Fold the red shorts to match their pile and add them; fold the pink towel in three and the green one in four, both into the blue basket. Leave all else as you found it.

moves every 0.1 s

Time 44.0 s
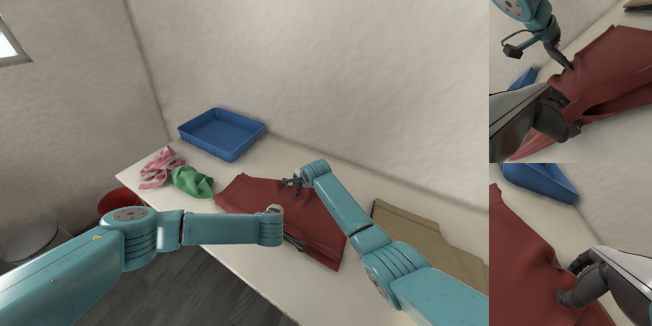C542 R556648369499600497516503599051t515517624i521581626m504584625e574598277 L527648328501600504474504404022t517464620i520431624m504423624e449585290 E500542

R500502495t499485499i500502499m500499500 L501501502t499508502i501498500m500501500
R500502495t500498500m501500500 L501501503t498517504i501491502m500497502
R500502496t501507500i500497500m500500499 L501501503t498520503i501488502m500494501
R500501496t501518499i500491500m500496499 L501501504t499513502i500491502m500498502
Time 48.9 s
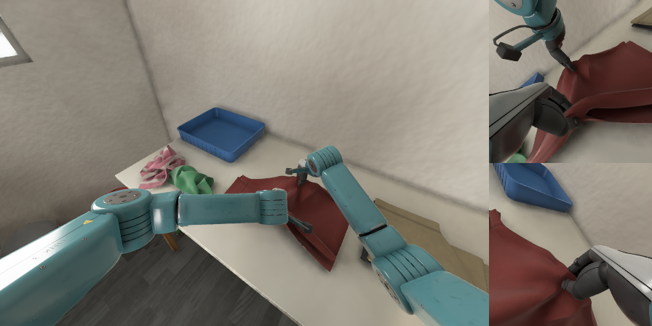C542 R556632365499600497516503599000t516543622i522557625m504559624e579598276 L528631331501600504474504404001t516459623i521443624m505443624e448578295 E500542

hold
hold
hold
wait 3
R498507496 L498507496
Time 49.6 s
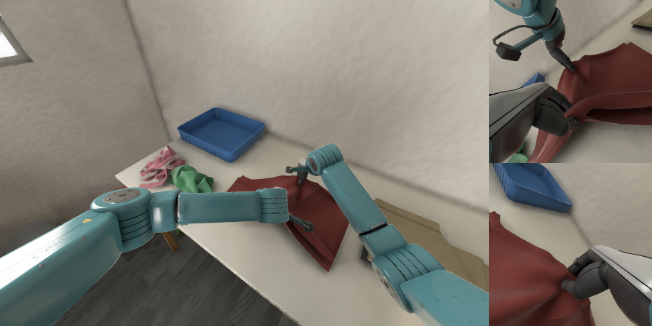C542 R556631365499600497516503599000t516543622i522557625m504559624e579598276 L528631331501600503474504404001t516459623i521443624m505443624e448577295 E500542

R495515492 L496515493e497505497
R494518491 L495519492e496507497
R495517492 L496517492
R496516493 L496517492
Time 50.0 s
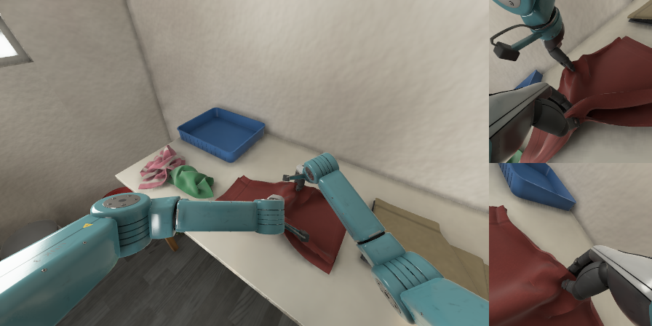C542 R554637361499600497516503599000t516543622i522557625m504559624e578601273 L526638328501600503474504404001t516459623i521443624m505443624e446580293 E500542

R496515493 L496515494
R496514494 L496514495
R496514495 L497513495
R497512496 L497512496
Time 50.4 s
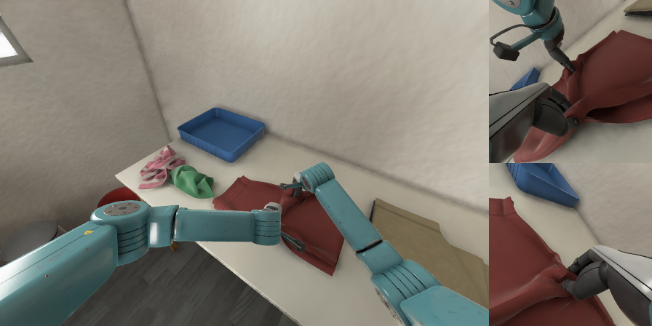C542 R552643359499600497516503599000t516543622i522557625m504559624e577603270 L525644326501600503474504404001t516459623i521443624m505443624e445584291 E500542

R498511496 L497510497
L498507498
R499502500
hold
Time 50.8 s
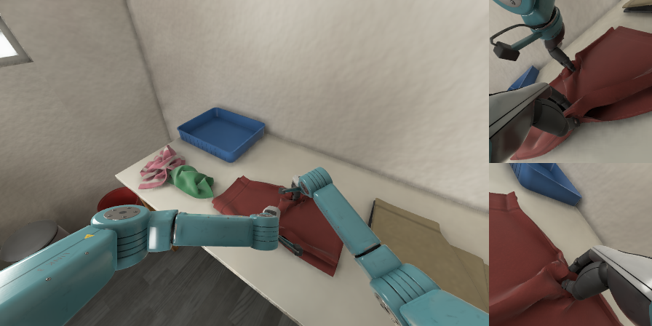C542 R551646358499600497516503599000t516543622i522557625m504559624e577604269 L524647325501600504474504404001t516459623i521443624m505443624e445585290 E500542

R500500500
hold
R500500500t503526487i498479491m500492497
R499500501t502519492i498484494m500495498
R498500502t501517493i499486494
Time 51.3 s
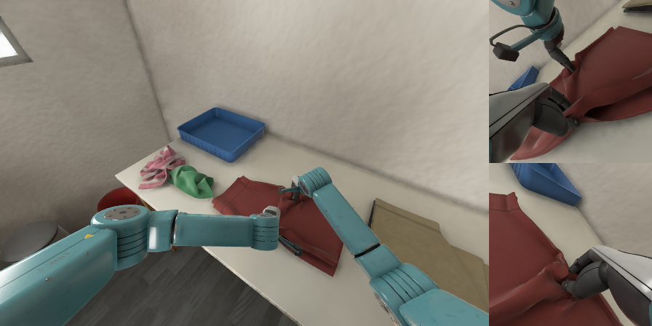C542 R551646358499600497516503599000t516542623i520557625m504559624e577604269 L524647325501600503474504404001t516459623i521443624m505443624e445585290 E500542

R498500502t500507497i500493497m500497499
R499500502t500493501i500503500m500502501
R499500502t499488502i500506500m500504501
R499500502t499487502i500507500m500505501
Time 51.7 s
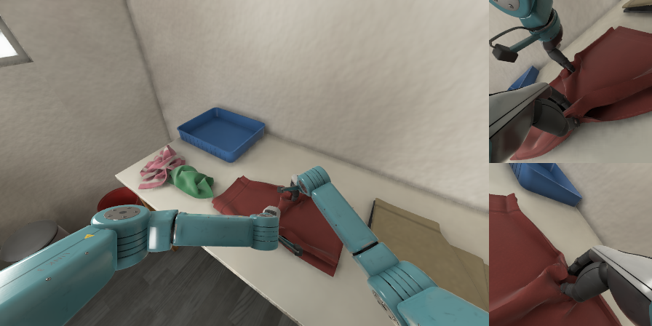C542 R551646359499600497516503599012t515535624i521561625m504562625e576604270 L524647325501600503474504404001t516459623i521443624m505443624e445585290 E500542

R499500502501500500500t499489501i500507500m500505500
R499500502t500493500m500503500
R500501502t500491500i500505500m500505500
R500500503
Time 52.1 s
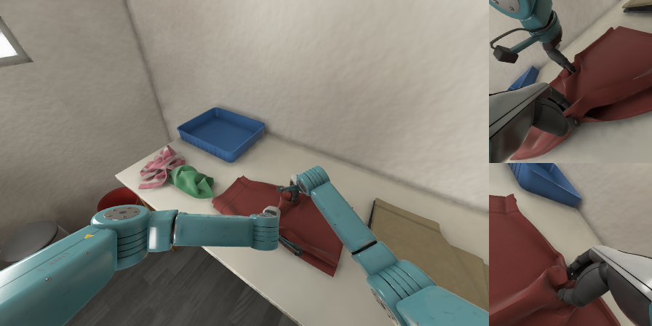C542 R550646360499600498516502599026t515526624i521566625m504566625e576604270 L524647325501600503474504404001t516459623i521443624m505443624e445585290 E500542

R500500503t500491500i500505500m500505500
R500500503t500493500i500505500m500505500
R500500503501500500500t501492499i500505500m500505500
R501499503t501493499i500505500m500505500
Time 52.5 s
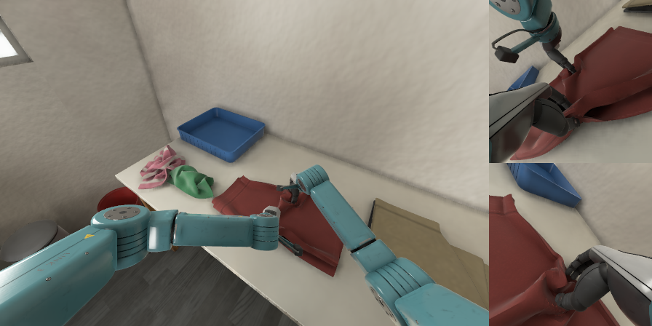C542 R550646362499600498516502599043t515516624i521573625m504573625e575603271 L524647325501600503474504404001t516459623i521443624m505443624e445585290 E500542

R501499503t501493500i500505500m500505500
R501500503t500493500i500506500m500506500
R501500503t500494500
R501500503t500495500i500505500m500505500
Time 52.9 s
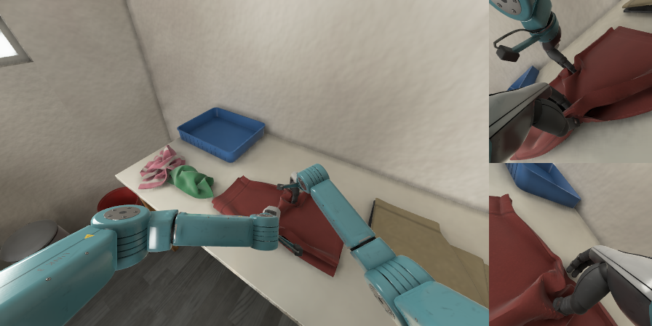C542 R551646363499600499516502599056t515509624i521580625m504580625e575602272 L524647325501600503474504404001t516459623i521443624m505443624e445585290 E500542

R501500503501500499500t500500501i500504500m500504500
R501500503t500499501i500506500m500506500
R502500504m500504500
R502499504t500497500i500505500m500505500
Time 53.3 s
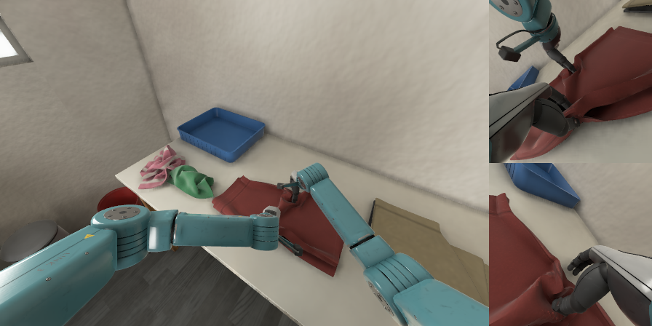C542 R552646364500600499516501599064t515507624i521586625m504586625e575602273 L524647325501600503474504404001t516459623i521443624m505443624e445585290 E500542

R502499504t500496500i500504500m500504500
R502499503t500495500i500505500m500505500
R503500503501500500500i500504500m500504500
R503498503501497500500
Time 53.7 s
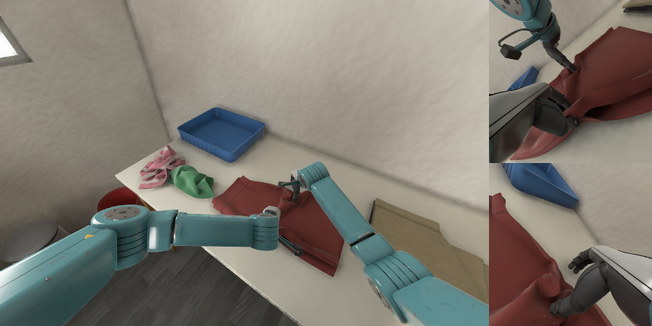C542 R553646366500600500516500599074t516502625i521591625m504591625e575601274 L524647325501600503474504404001t516459623i521443624m505443624e445585290 E500542

R504494504500493500500
R504489505500490500500
R505485506500489500500
R504484506500489500500
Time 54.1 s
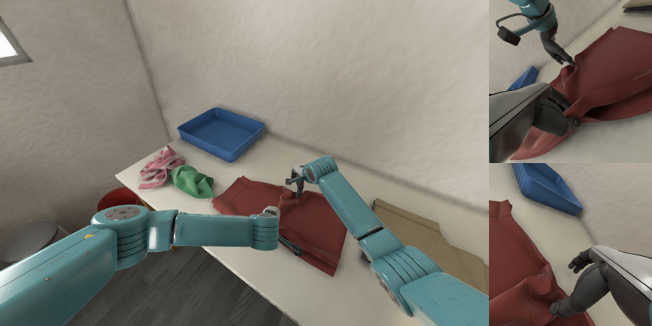C542 R554640368500600500502500600075t516502625i521592625m504592625e578599275 L524647325501600503474504404001t516459623i521443624m505443624e445585290 E500542

R504486505500489500500
R503490503500487501500
R502494502500484501500
R502498502500482500500t500501500i500499500m500499500
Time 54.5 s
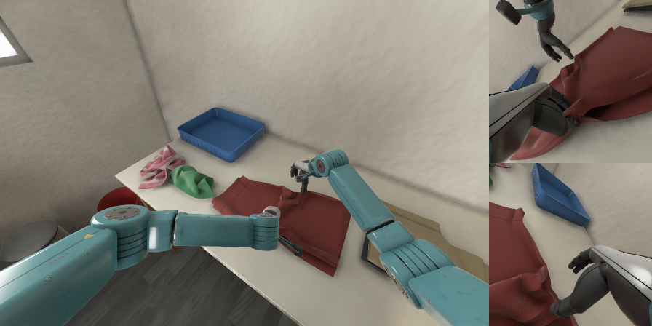C542 R555637369500600500481500598075t516502625i521592625m504592625e582596277 L524647325501600503474504404001t516459623i521443624m505443624e445585290 E500542

R502498502500481500500
R502498501500481500500t500502500i500497500
R501498501500481500500t500501500i500499500
R501499500500481500500m500499500
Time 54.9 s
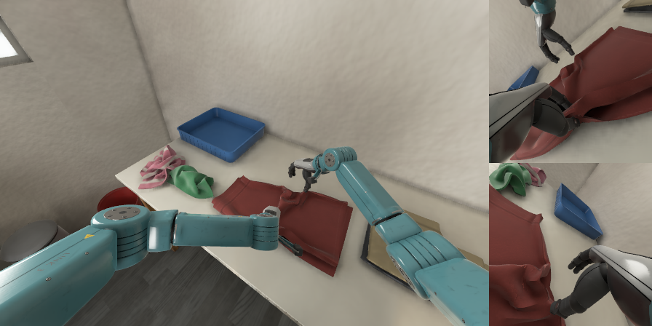C542 R556636370500600500454500589072t516503624i521590625m504591625e585592280 L524647325501600503474504404001t516459623i521443624m505443624e445585290 E500542

R502499500500481501500
R502499500500481501500t499501500i500499500m500499500
R501500500500481500500
R500500500500486500500
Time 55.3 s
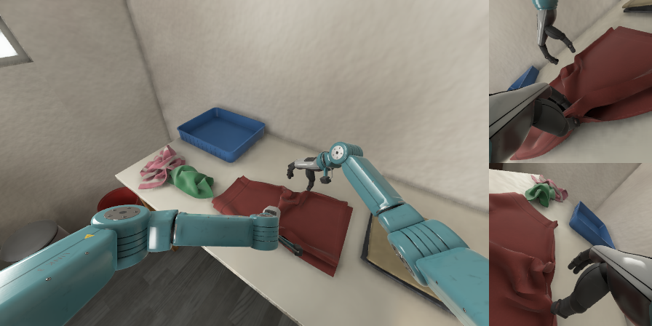C542 R556636370500600500432499573071t515504624i521589625m504590625e586588283 L524647325501600503474504404001t516459623i521443624m505443624e445585290 E500542

R500499500500493500500
hold
R500500500
hold
R500500500500501500500 L501500499
R503495497500504500500 L504499496
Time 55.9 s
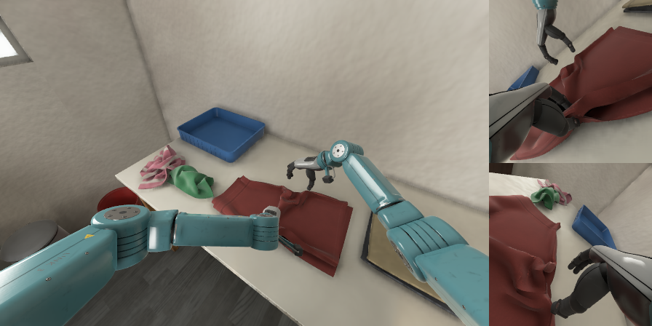C542 R556636370500600500430499571071t515504624i521589625m504590625e585587284 L524646325501600503474504404001t516459623i521443624m505443624e445585290 E500542

R507490495500507500500 L508499493
R510487494500508500500 L510499492
R510488493500509500500 L511499492
R510488493500509500500 L510499492e510498500
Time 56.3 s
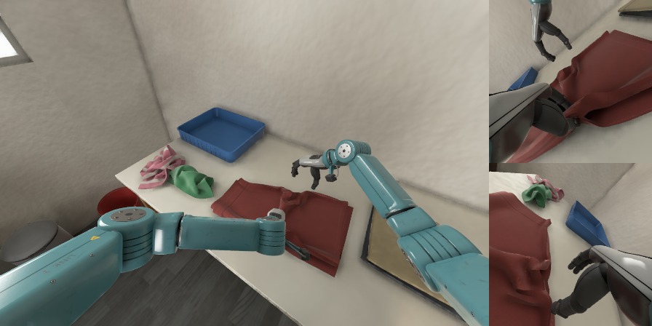C542 R560631367500600501438499579071t515504624i521589625m504590625e590589280 L528646322501600503473504404001t516459623i521443624m505443624e448586290 E500542

R510489492499509500500 L508499493
R511489492499509500500 L506499495i498524489
R512490492500509500500t500499500i500502500m500501500 L504500496i498523489
R513491491500508500500 L503500497t503474488i498518493m500507497
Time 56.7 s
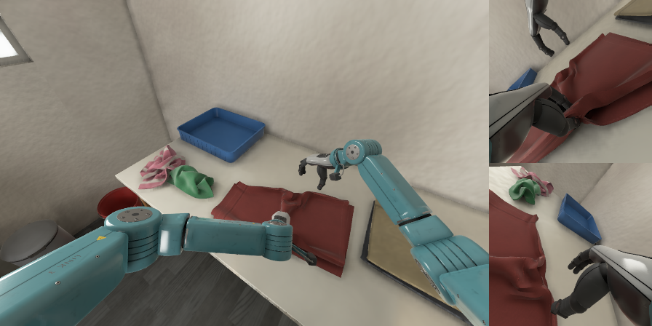C542 R565627364500600500449500586071t515504624i521589625m504590625e595590276 L530646319501600503474504404001t516459623i522443624m505443624e451585289 E500542

R514492488500507500500t500497500i500503500m500502500 L502500497t500492497i499506498m500501500
R515491485500506500500m500502500 L501500497499500500500t499506501i500498501m500497502
R516491484500506500500t500497500i500502500m500502500 L500500497t500507501m500497501
R517491481499506500500i500502500m500502500e519499483 L500500497t500510501i501494501m500494501
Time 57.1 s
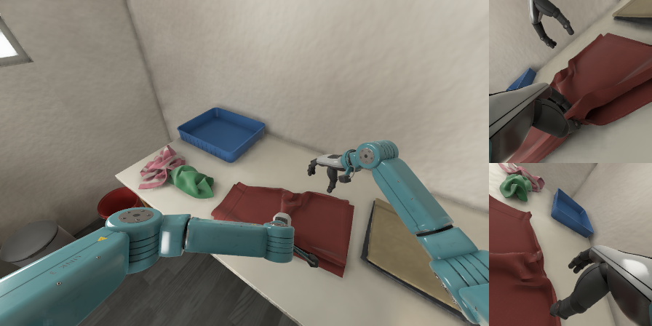C542 R571623358500600501458499591076t515501625i521592625m504592625e601592270 L531646318501600503474503404008t515463624i521442625m504441625e451586289 E500542

R518491479499506500500t500497500i500503500m500503500 L500500497t500506500i501497500m500498500
R519491478500506500500 L500500497t500506500i500494500m500495500
R519492477500506500500t500498500i500502500m500503500 L500500497t500501500i500498500m500499500
R520492476500507500500t501498500i500502500 L499500498499500501500t500505500i500495500m500495500
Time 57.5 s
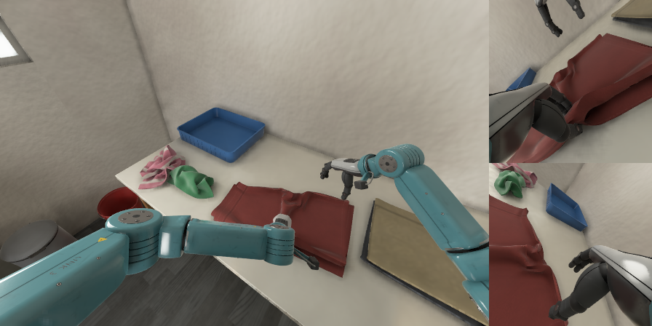C542 R579619349500600501467499594082t515498624i521595625m504595625e609591261 L531646317501600503474503404020t515471624i521436625m504436626e451586289 E500542

R520492475499507500500t501497500i500503500m500503500 L499500497t500502500i500498500m500498500
R520493475499506500500i500503500 L499500497t500506500i500494500m500494500
R519493475499506500500t500498500m500503500 L499500497t500502500i500498500m500498500
R518493476500506500500t500498500i500502500 L499500498t500506500i500494500m500494500
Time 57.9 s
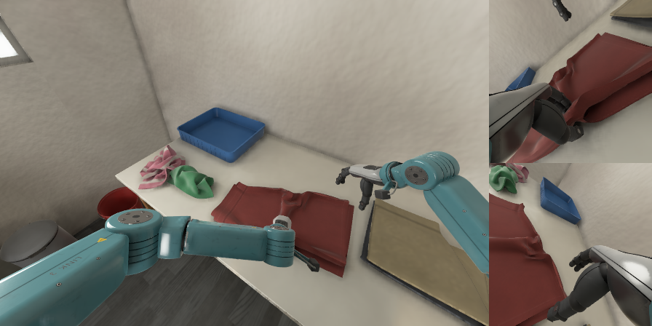C542 R587616338500600500476500597089t515495624i521599625m504598625e617589250 L530646316500600502473502404029t515475624i521431626m504431626e451586289 E500542

R517493477500506500500t500498500i500502500m500503500 L499500497499500500500t500502500i500499500m500498500
R516494478499506500500t500498500i500502500 L499500497t500507500i500494500m500493500
R515495479499507500500t500498500i500502500m500503500 L499500497t500502500i500498500m500498500
R514496481500507500500t500498500i500502500 L498500498t500507500i500494500m500494500
